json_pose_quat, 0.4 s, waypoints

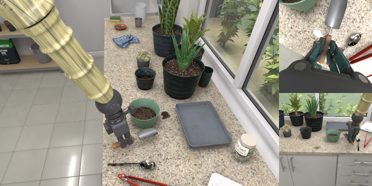R 513 -570 927, 15 -13 -98, -65 -76 0, 19. Camera 74 -835 1603, 69 32 -65, 42 -91 0
{"arm": {"position": [0.513, -0.570, 0.927], "rotation": [0.034, 0.934, -0.342, 0.094], "gripper": 0.019}}

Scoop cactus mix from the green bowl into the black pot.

{"arm": {"position": [0.516, -0.564, 0.974], "rotation": [0.024, 0.940, -0.337, 0.053], "gripper": 0.000}}
